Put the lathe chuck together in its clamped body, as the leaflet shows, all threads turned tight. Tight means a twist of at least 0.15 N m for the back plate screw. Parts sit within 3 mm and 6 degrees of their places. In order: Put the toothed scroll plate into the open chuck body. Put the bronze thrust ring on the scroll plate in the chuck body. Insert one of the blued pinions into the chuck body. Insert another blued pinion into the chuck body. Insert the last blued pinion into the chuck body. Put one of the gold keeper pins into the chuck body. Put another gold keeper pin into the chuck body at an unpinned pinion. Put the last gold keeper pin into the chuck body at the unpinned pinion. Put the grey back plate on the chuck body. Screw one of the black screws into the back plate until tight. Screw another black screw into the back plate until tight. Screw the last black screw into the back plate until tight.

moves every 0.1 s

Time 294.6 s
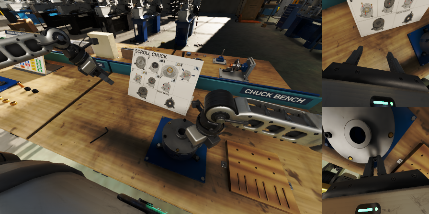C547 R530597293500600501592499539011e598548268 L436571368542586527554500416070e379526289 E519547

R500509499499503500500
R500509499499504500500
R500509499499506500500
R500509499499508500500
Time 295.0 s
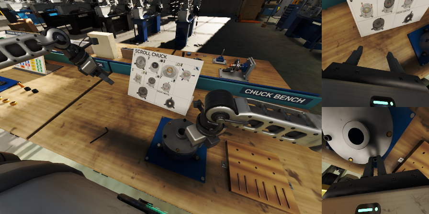C547 R530597293501600501594499534011e598548268 L436571368542586527554500416070e379526289 E519547

R500509499499509500500
R500509499499510500500
R500509499499510500500
R500509499499509500500
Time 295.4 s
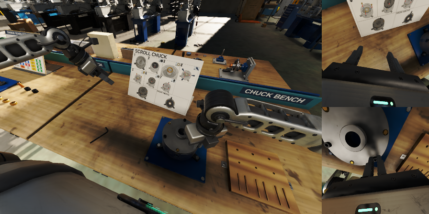C547 R530597293501600500598499520011e597549267 L436571368542586527554500416070e379526289 E519547

R500509499499509500500
R500509499499510500500
R500509499499510500500
R500509499499508500500
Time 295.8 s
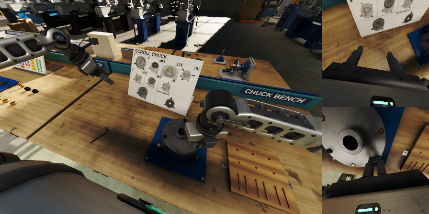C547 R530597293501600500600499506011e597550267 L436571368542586527554500416070e380526289 E519547

R500509499499505500500
hold
hold
hold
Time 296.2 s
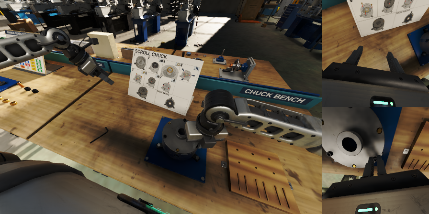C547 R530597293501600500600499502011e597550267 L436571368542586527554500416070e379526289 E519547

R500509499499502500500
R500509499499505500500
R500509499499508500500
R500508499499510500500
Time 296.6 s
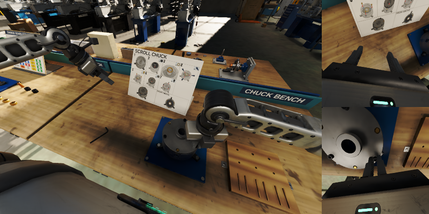C547 R530597293501600500600499493011e597551267 L436571368542586527554500416070e379526289 E519547

R500508499499511500500
R500509499499511500500
R500509499500510500500
R500509499500510500500
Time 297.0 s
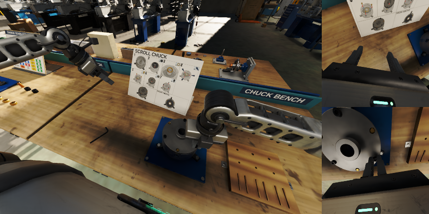C547 R530597293501600501597500477011e597552267 L436571368542586527554500416070e379526289 E519547

R500509499499511501500
R500509499499511501500
R500509499499511500500
R500509499499511500500
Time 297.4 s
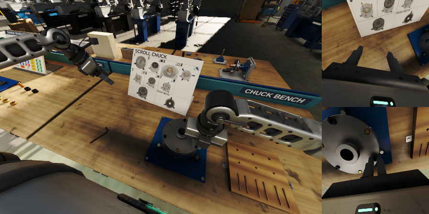C547 R530597293500600501592500462011e597553266 L436571368542586527554500416070e379526289 E519547

R500509499499511500500
R500509499499511500500
R500509499499511500500
R500509499499511500500
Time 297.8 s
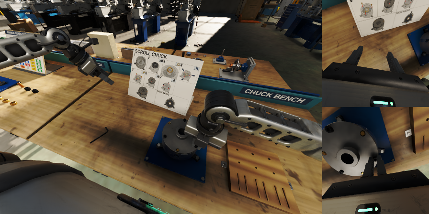C547 R530597293500600501585500448011e596554266 L436571368542586527554500416070e379526289 E519547

R500509499499511500500
R500509499499511500500
R500509499499511500500
R500509499499512500500
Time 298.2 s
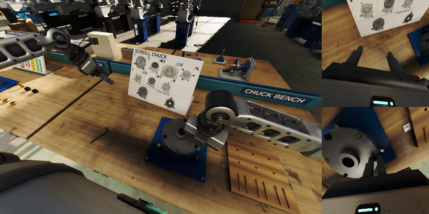C547 R530597293500600501576500435011e596555266 L436571368542586527554500416070e380526289 E519547

R500509499499512500500
R500509499499511500500
hold
hold
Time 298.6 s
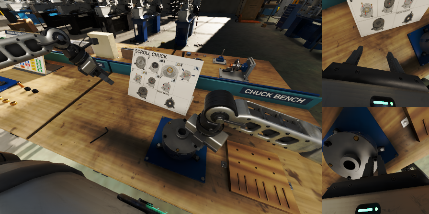C547 R530597293500600501569500427011e596555266 L436571368542586527554500416070e379526289 E519547

R500500501500500500500
R500500500
R500499500499501500510e502493502
hold
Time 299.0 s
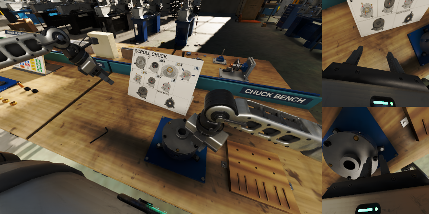C547 R530596293500600500568499427021e596554266 L436571368542586527554500416070e379526289 E519547

R500500500500501500500
hold
R500501500500497500500
R500500500500479500500
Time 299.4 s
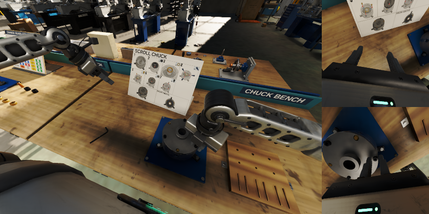C547 R530596293500600500572500431021e596554266 L436571368542586527554500416070e379526289 E519547

R500500500500459500500
R500500500500450500500
R500500500500449501500
R501500500500450500500
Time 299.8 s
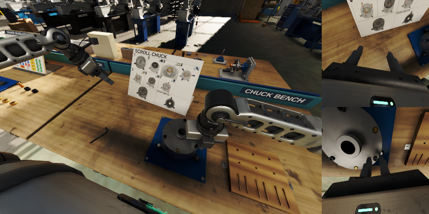C547 R530596293500600500600500498021e597550267 L436571368542586527554500416070e379526289 E519547

R500500500500452500500
R500500500500463500500
R500499501500477500500
R500499500500489500500
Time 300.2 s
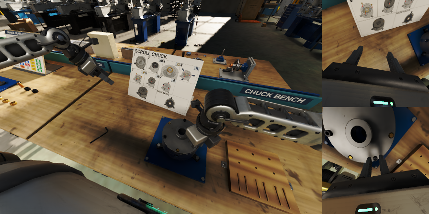C547 R530596293501600500590500544021e598547268 L436571368542586527554500416070e379526289 E519547

R500500500
hold
R500500500500501500478
R500500500
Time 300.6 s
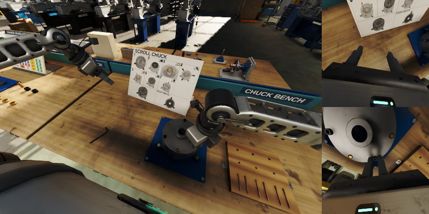C547 R530596293501600500589499545011e598547268 L436571368542586527554500416070e379526289 E519547

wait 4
R500502500
R500505500
R500507500
R500509500
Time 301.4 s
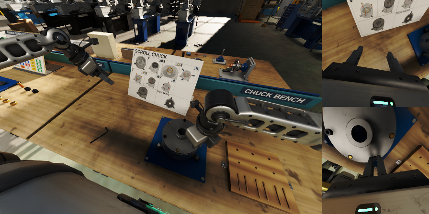C547 R530597293501600500589499545011e598547268 L436571368542586527554500416070e379526289 E519547

R500510500
hold
R500510500499510500500
R500511500499528500500
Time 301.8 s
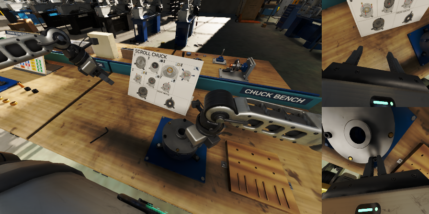C547 R530597293501600500594499535011e598548268 L436571368542586527554500416070e380526289 E519547

R500511500500542500500
R501511499500547500500
R501511499499547500500
R500511499498542500500
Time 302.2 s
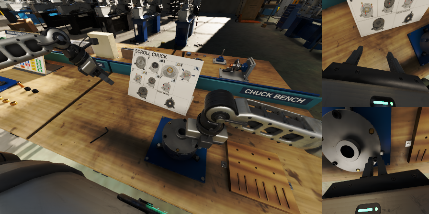C547 R531597293500600501595500469012e597551267 L436571368542586527554500416070e380526289 E519547

R500511499499536500500
R500511499499532500500
R500511499499530500500
R500511499499522500500
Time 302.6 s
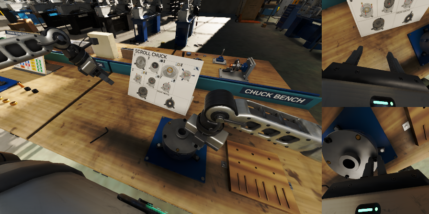C547 R531597293501600501572500431011e596554266 L436571368542586527554500416070e380526289 E519547

R500511499499511500500
hold
hold
R500499500e502493502
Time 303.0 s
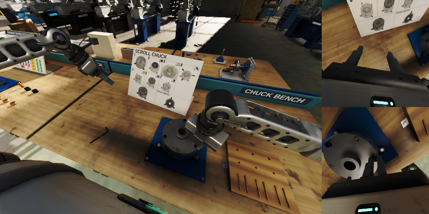C547 R531597293501600500568500427011e596555266 L436571368542586527554500416070e380526289 E519547

R500498499499501500513e503487504
Re503490502
hold
R500499500
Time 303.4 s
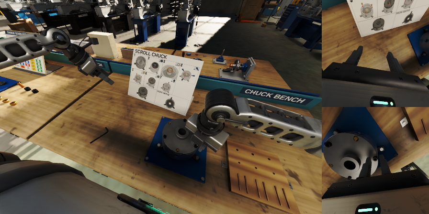C547 R534598293500600500571500430024e602553270 L436573364541586529558500419070e384527282 E519547

R500498500
R500490500
R503481501501498499500e503482505
R515475506505494496500e511469502
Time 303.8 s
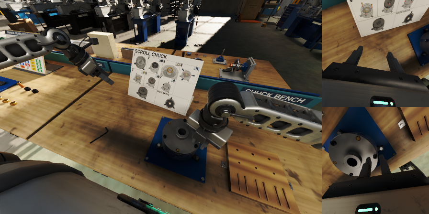C547 R532590293502600501570500428024e597548268 L436572368542586527554500416070e379526289 E519547

R528473511509489492540e516465496
R539475515514485489540e522468486
R546479518517482488529
R549483520519481488500
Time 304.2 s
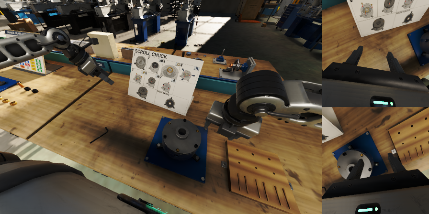C547 R550580300515596525585501447070e607534261 L436571368542586527554500416070e379526289 E519547

R549486520520481489500
R549487521521481491500
R548487521522481492500
R545488519522481493500
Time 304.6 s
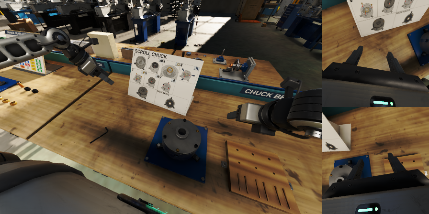C547 R571574309515579559596501474070e620532237 L436571368542586527554500416070e379526289 E519547

R541488517521482495500
R535489514518484497500
R528491512514487499500
R520493509511491500500
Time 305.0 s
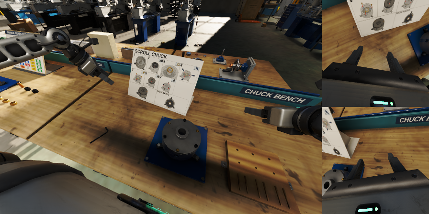C547 R586569314503562578600500496070e623531212 L436571368542586527554500416070e379526289 E519547

R512496506507495500500
R506498502504497500500
hold
R500500500500500500500
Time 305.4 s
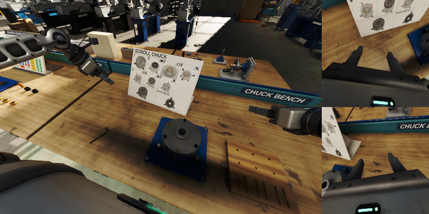C547 R588569315500558582600500500070e623531207 L436571368542586527554500416070e379526289 E519547

hold
hold
hold
hold
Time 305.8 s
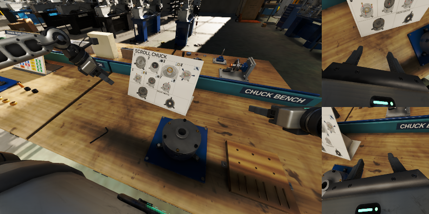C547 R588569315500558581600500500070e623531207 L436571368542586527554500416070e379526289 E519547

hold
hold
hold
hold
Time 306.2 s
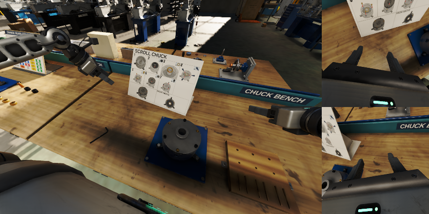C547 R588569315500558581600500500070e623531207 L436571368542586527554500416070e379526289 E519547

done
